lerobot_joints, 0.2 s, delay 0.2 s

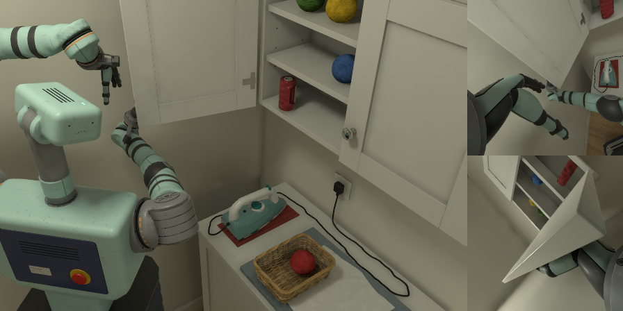R joints 72 -9 -39 34 22 132 36, 503 -7 602, -23 1 97, 52 -84 13, 13, tips 13 29 103, 18 51 104, 4 59 106. L joints 150 47 -82 98 -102 115 -128, 290 -12 701, -2 -5 -100, -99 -11 2, 81, tips 13 10 103, 18 -89 104, 3 -89 105. Torso joints 422. Camera -687 -514 1253, 80 15 -58, 18 -98 -1
{"right_j1.pos": 72.5, "right_j2.pos": -8.8, "right_j3.pos": -38.7, "right_j4.pos": 33.8, "right_j5.pos": 21.6, "right_j6.pos": 131.6, "right_j7.pos": 35.5, "right_grip.pos": 16, "right_thumb_x.pos": 13.5, "right_thumb_y.pos": 29.1, "right_thumb_z.pos": 103.0, "right_index_x.pos": 17.8, "right_index_y.pos": 50.9, "right_index_z.pos": 104.1, "right_middle_x.pos": 3.6, "right_middle_y.pos": 59.0, "right_middle_z.pos": 106.4, "left_j1.pos": 149.7, "left_j2.pos": 47.2, "left_j3.pos": -82.3, "left_j4.pos": 97.9, "left_j5.pos": -101.7, "left_j6.pos": 114.9, "left_j7.pos": -128.3, "left_grip.pos": 100, "left_thumb_x.pos": 12.7, "left_thumb_y.pos": 10.3, "left_thumb_z.pos": 103.3, "left_index_x.pos": 17.8, "left_index_y.pos": -89.0, "left_index_z.pos": 104.3, "left_middle_x.pos": 3.4, "left_middle_y.pos": -89.5, "left_middle_z.pos": 105.3, "t1.pos": 422.3}

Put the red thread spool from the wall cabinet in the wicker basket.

{"right_j1.pos": 72.5, "right_j2.pos": -8.9, "right_j3.pos": -38.7, "right_j4.pos": 33.7, "right_j5.pos": 21.5, "right_j6.pos": 131.6, "right_j7.pos": 35.5, "right_grip.pos": 19, "right_thumb_x.pos": 13.0, "right_thumb_y.pos": 24.8, "right_thumb_z.pos": 104.2, "right_index_x.pos": 17.8, "right_index_y.pos": 53.8, "right_index_z.pos": 105.0, "right_middle_x.pos": 3.5, "right_middle_y.pos": 50.5, "right_middle_z.pos": 104.3, "left_j1.pos": 149.7, "left_j2.pos": 47.3, "left_j3.pos": -82.3, "left_j4.pos": 98.0, "left_j5.pos": -101.7, "left_j6.pos": 114.9, "left_j7.pos": -128.3, "left_grip.pos": 100, "left_thumb_x.pos": 12.7, "left_thumb_y.pos": 10.3, "left_thumb_z.pos": 103.3, "left_index_x.pos": 17.8, "left_index_y.pos": -89.0, "left_index_z.pos": 104.3, "left_middle_x.pos": 3.4, "left_middle_y.pos": -89.5, "left_middle_z.pos": 105.3, "t1.pos": 422.3}
